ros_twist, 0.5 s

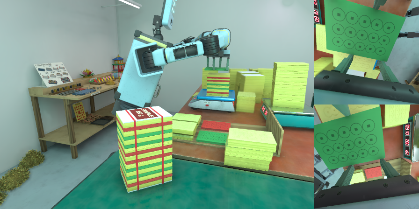R 513 -47 328, 0 -3 -100, 95 -32 1, 76. L 504 90 328, 1 2 -100, -95 32 0, 75. Base. Camera 101 -1426 464, -2 96 -27, 100 1 -2

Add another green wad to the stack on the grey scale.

right_twist: {linear: {x: 0.023, y: 0.046, z: -0.002}, angular: {x: 0.00, y: 0.00, z: 0.00}}
right_gripper: {position: 0.076}
left_twist: {linear: {x: 0.024, y: 0.047, z: -0.005}, angular: {x: 0.00, y: 0.00, z: 0.00}}
left_gripper: {position: 0.075}
cmd_vel: {linear: {x: 0.000, y: 0.000}, angular: {z: 0.000}}
